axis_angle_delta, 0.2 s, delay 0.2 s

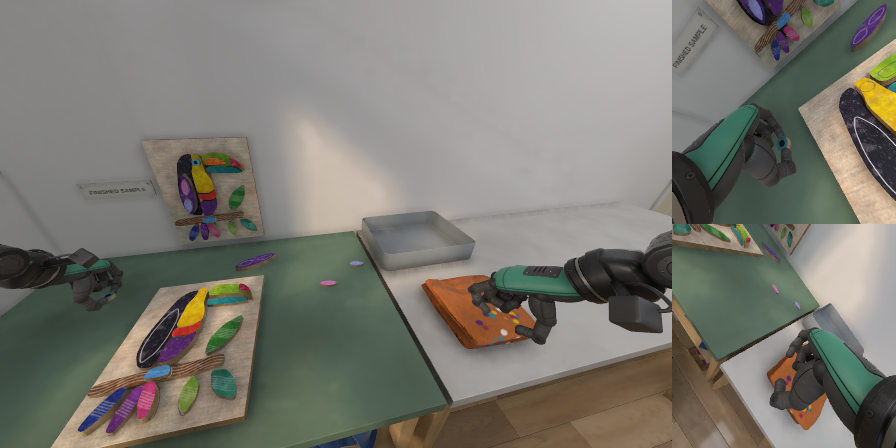R 435 -269 950, 0 0 -100, 77 64 0, 23, tips 17 21 107, 16 73 107, 6 43 74, -10 41 66, -21 39 59. L 516 541 890, -1 0 -100, -98 -22 1, 8, tips 18 -30 106, 18 -63 108, 6 -44 64, -10 -42 57, -22 -41 52. Base. Camera 166 5 1289, 88 3 -48, 4 -100 0

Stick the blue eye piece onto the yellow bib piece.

right position: 0.1 -0.1 -0.1; rotation: 0.93 0.37 0.05 0.1; gripper: 2.3; thumb: 0.0 0.0 0.0; index: 0.0 0.0 0.0; middle: 0.0 0.0 -0.1; ring: 0.0 0.0 0.0; little: 0.0 0.0 0.0
left position: 0.0 -0.1 0.1; rotation: 0.95 0.30 0.04 0.1; gripper: 0.4; thumb: 0.0 -0.1 -0.1; index: 0.0 0.4 -0.2; middle: 0.0 0.0 0.1; ring: 0.0 0.0 0.0; little: 0.1 0.1 0.1
base: 5.0 -9.7 0.0
